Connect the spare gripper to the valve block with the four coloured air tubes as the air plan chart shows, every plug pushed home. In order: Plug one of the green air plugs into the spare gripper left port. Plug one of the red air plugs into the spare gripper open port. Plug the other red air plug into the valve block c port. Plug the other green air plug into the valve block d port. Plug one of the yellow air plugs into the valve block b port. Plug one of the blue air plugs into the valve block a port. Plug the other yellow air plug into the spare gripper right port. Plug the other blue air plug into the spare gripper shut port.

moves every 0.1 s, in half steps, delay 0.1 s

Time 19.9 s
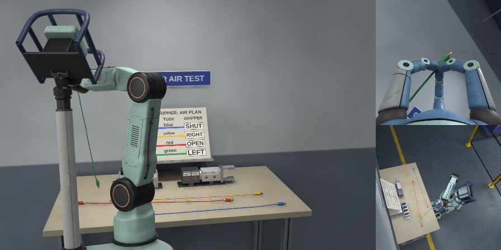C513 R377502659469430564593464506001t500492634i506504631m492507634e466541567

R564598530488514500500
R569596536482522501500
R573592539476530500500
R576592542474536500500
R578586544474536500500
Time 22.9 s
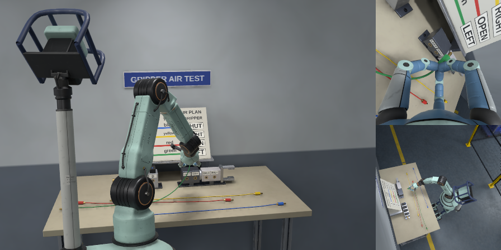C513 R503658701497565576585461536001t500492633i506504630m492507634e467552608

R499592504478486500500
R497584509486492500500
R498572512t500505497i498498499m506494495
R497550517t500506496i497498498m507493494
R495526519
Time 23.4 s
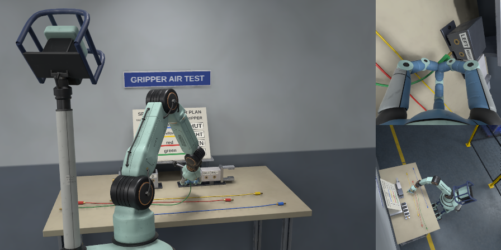C513 R503683702490576564580468550001t500492633i506504631m492507634e476564623

R497510517
R500502510i498498498
R501500504
Rm506494495
Rt500505497i499499499m505495496
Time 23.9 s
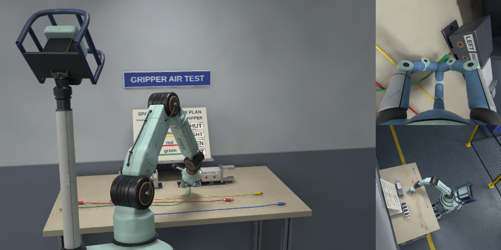C513 R502687706491576564580468550001t500492633i506504631m492507634e477567626

Rt500504497m504495496
hold
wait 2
R498498511498500498500
R497496519
R498498523496502499500
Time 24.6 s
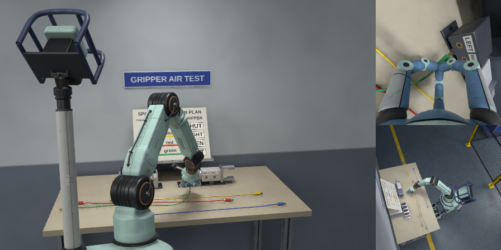C513 R502686707491577563580468550001t500492633i506504631m492507634e477567626

R498498525494504499500
R497498521
R498498512498502500500
hold
R500500502
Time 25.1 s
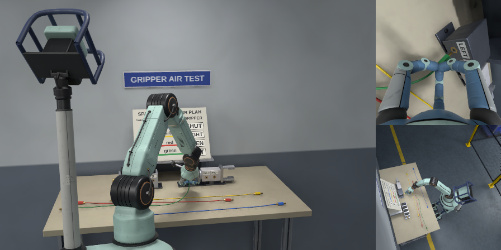C513 R501686712493579561581470550001t500492633i506504631m492507634e475568628

hold
hold
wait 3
R499498504
R499498506500498500500
R497500509
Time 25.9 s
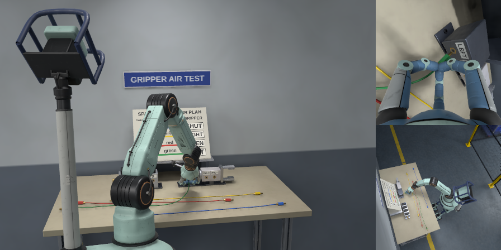C513 R501686713492579561581470550001t500492633i506504631m492507634e475569628

R497500509
R498500511
R498500511
R498500512
R499500516m505495496
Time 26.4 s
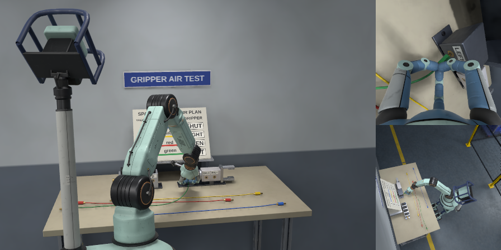C513 R501686715492579560581470550001t500492633i506504631m492507634e475570629

R497500521t500505497i498499499m506495495
R495500521t500506497i497498499m507494495
R496500523t500507496i497498498m508494494
R498500525i497498498
Rt500508495i496498497m510494493
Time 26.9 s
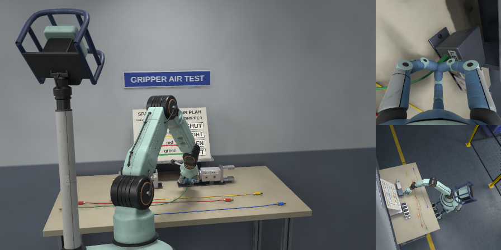C513 R500686718492579560581470550001t500491634i505503630m491505634e475571631

hold
R497500509
R500500502
R499500496
R501500494
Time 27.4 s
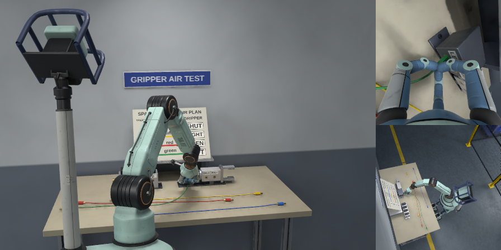C513 R500686718492579560581470551001t500491634i505503630m491506634e475571631

R501500494
Ri497498498m508494494
Ri496497497m508493493
Rt500507495m509493493
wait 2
Rt500506495i497498497m507494493
Rt500499498i502501500m501497496
Rt500492499i509504502m493501498
R501496496t500489500i510506502m491503499
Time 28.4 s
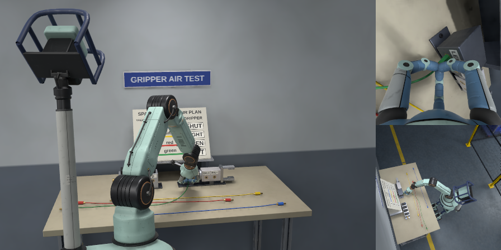C513 R500686717492579561581470550001t500492633i506504630m493507634e475571631

R502486488502500500500t500490500i509505502m491504500
R503476479504502499500t500495500
R505468471508512501500m498501500
R509466466510526500500
R516470461508538499500
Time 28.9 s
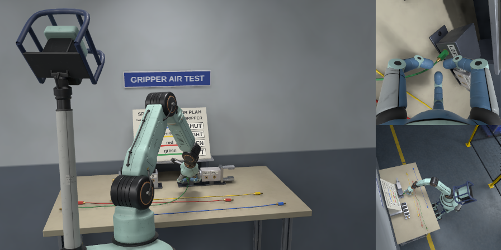C513 R501681713495577564583468546022t500481633i516510633m483510632e474566626

R523478456508546499500
R529486457508550497500
R532492460506550497500
R532498462502548498500
R537500464502550498500
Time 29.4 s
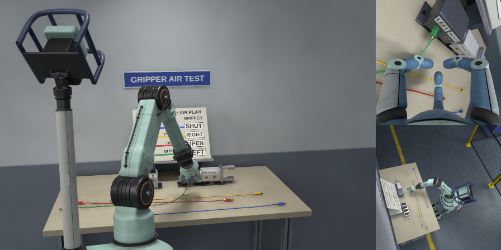C513 R509676702523572566593464506023t500481633i517510633m483510632e467559619

R539502463502550498500
R541502463502552498500
R541502463502552500500
R543502463502554500500
R545506464502554498500
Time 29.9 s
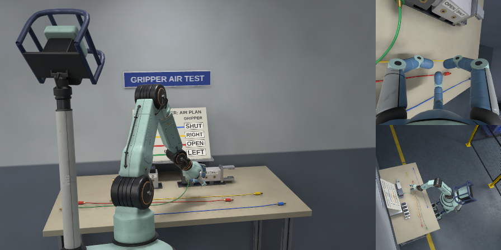C513 R520676691551571548585463463023t500481633i517510633m483510632e465558619

R545510466500554500500
R546518472500554502500
R547526478501554504500
R541532487499550504500
R532534495501542504500
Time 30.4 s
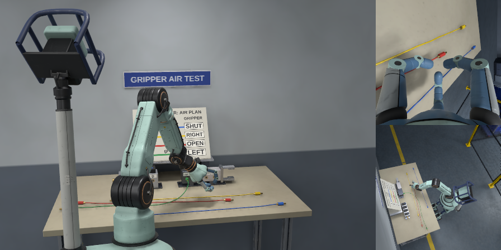C513 R533680681567572518558465426023t500481633i517510633m483510632e467563625

R522530498501530504500
R518524499500516502500
R514516500500508500500
R508508501
hold
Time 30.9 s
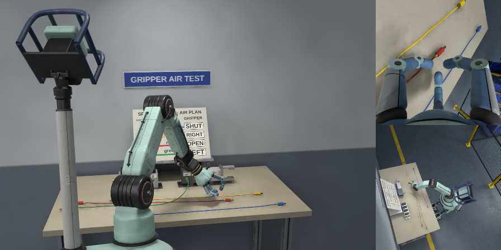C513 R539687680568574501539466414023t500481633i517510633m483510632e471571632

hold
R500500500
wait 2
R502502500
R510508500
R520514501
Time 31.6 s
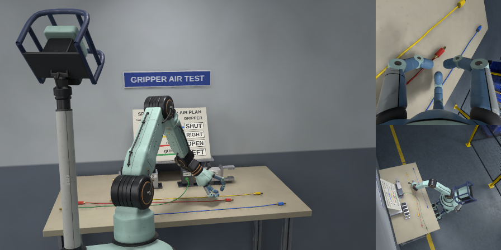C513 R540688680568573501539466414023t500481633i517510633m483510632e472572633

R529522501
R529526503
R521526503
R512524500
R504520501
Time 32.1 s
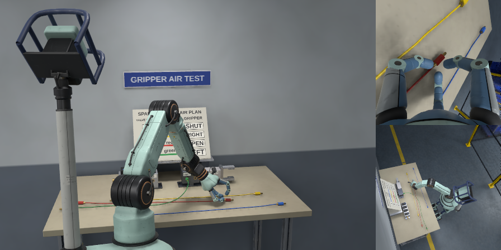C513 R546694680568574501539466414023t500481633i517510633m483510632e476577636

R500514500t500506500i495497500m504498500
R500508500
R500508498500500502500m504497500
R500508500t500504500i495497499m504497500
Rt500504500i495497499m503497500
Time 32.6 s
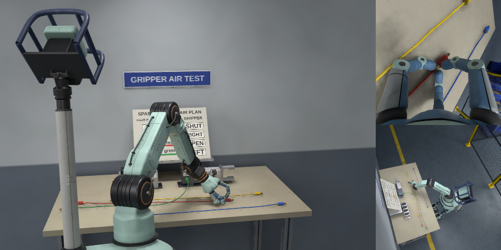C513 R546697681567574502539467414012t500487632i512507633m488508632e477579637

Ri496497500m503497500
Rt500504500i498499500m503497500
Rt500500499i499500500m500499500
Rt500502498i496498497m503498497
R502504500t500503497i495497496m504497496
R502502500i495497497
hold
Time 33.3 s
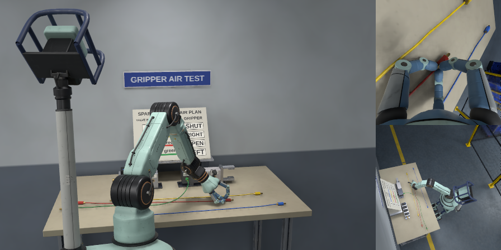C513 R546697681567574501539466414006t500490632i509505631m491506633e477579637

R500500500t500504497i495497498m505496495
Rt500504498i496498498m505496496
Rt500503498i498499499m504496497
hold
hold
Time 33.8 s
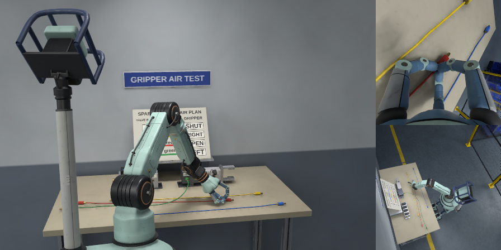C513 R546697681567574502539466414002t500490632i506503630m491506632e477579637

R498488502500498500500
R497474505500494500500
R497468505502484498500
R497466505502472498500
R495460505500462500500
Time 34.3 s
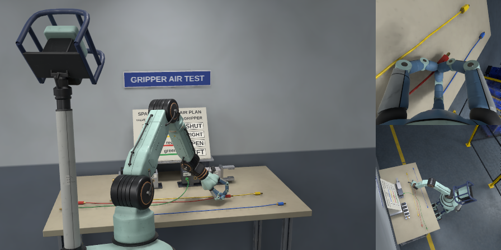C513 R546692682567573508546466418002t500490632i506503630m491506632e476575634

R493456507500454500500
R490458514502452498500t500504498i497498499m505496496
R487462518502452498500t500505497i496498498m506495495
R485468523502454500500
R486474525502456500500m507495495
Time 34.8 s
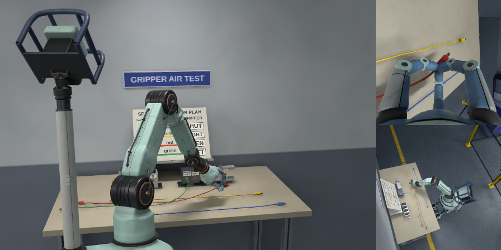C513 R543680686559572537576466444002t500491632i505503630m491506632e475565624

R482482529500458498500
R483488531500458498500
R483492533502458498500
R481496535502456500500
R480498538502456500500
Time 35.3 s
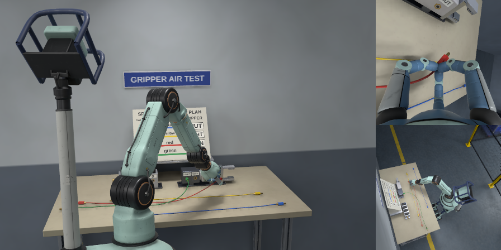C513 R538676695541571557591465478001t500491632i505503630m492506632e476562620

R478502538502454500500
R478504540502450500500
R478508540502450500500
R480512538502450500500
R483522535502450498500
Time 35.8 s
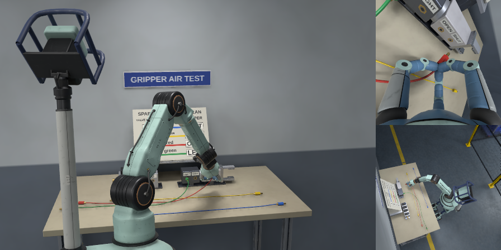C513 R531677706513570570592465518001t500491632i505503630m492506632e482566622

R489530530502454498500
R494534523502464500500t500505497m506495495
R497532519500476500500
R497522519500488500500i497498498m505496496
R497510519t500504498i498499499
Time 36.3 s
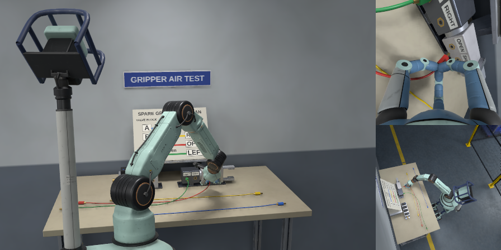C513 R528685713490570571581464547001t500491632i505503630m492506632e491576628

R498504511
R501502504
hold
hold
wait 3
R496500503504496501500
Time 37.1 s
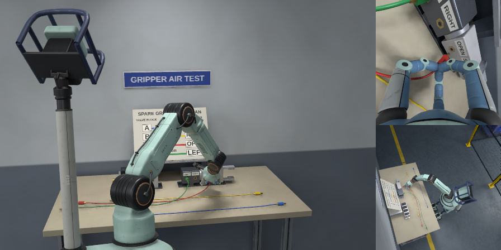C513 R528686715490570571581464547001t500491632i505503630m492506633e492578629

R495500507509492503500
R497500509
R500502510
R497502509
R497500509
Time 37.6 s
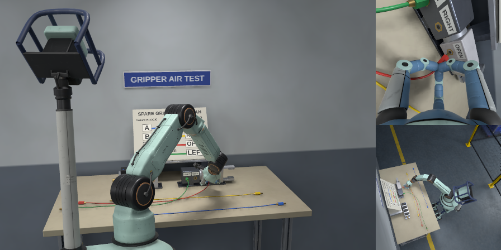C513 R527686717487567573579463548001t500491632i505503630m492506633e493580630

R499498508
R500500510
R498500512
R497500517
R497498521502500500500t500505497i497498498m506495496
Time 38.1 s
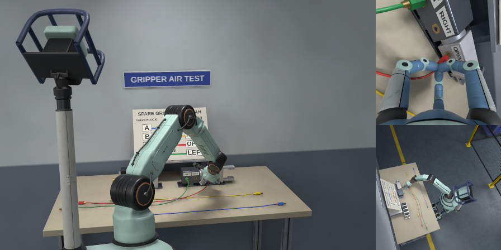C513 R527686719487567573579463548001t500491632i505503630m491506632e493581631

R496500523i496497498m507495495
R494500523t500506496i496497497
R494500525
hold
hold
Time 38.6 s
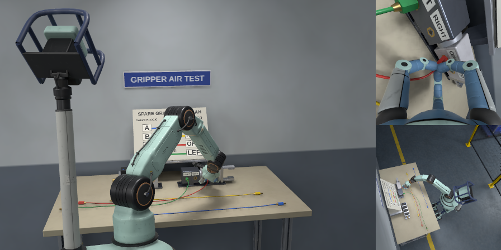C513 R526686723487567573579463548002t500489632i504502629m490504632e492582632

R499500506
R500500498
R499500494
R501500492
R501500492t500505497i498499499m506497496
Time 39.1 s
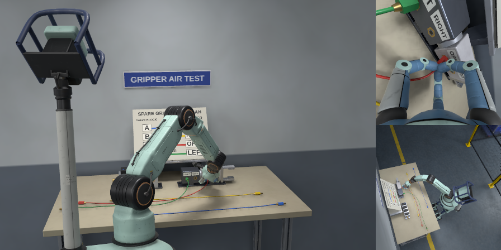C513 R526686722487566574579463548002t500490633i505503630m490505633e492582632

Ri498498499
Rt500505497i497498498m507495495
Ri496497497m507495494
Rt500506496m508494494
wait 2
Rt500504497i497498498m506495495
R500500500t500499498i503501500m500499497
Rt500492500i509505502m494502499
R501496496t500490501i511506502m492504500
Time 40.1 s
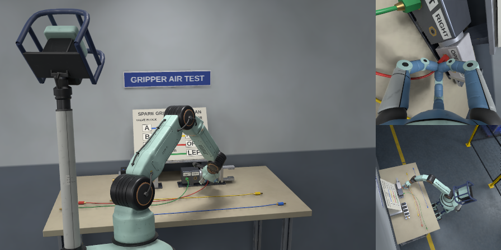C513 R526686721487566574579463548001t500491633i505503630m492506633e492582632

R504488485t500490501m492504501
R502478473t500496500
R491466459500492498500m498501500
R473460446498484498500
R437470447498476498500
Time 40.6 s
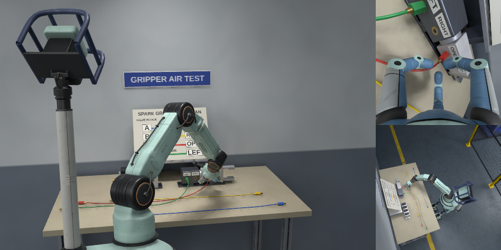C513 R526682716486566573578462550022t500481633i516509632m483510633e491576628

R402484455498470498500
R383494464496466499500
R379498469496466501500
R380502469498466500500
R380502471498466498500
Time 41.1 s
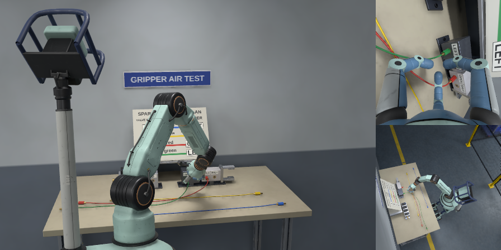C513 R500677704468568566562462569022t500481633i516509632m483510633e482566623

R380500471498466498500
R380500471498466498500
R378502469498466500500
R378500469496466501500
R378500471496464499500
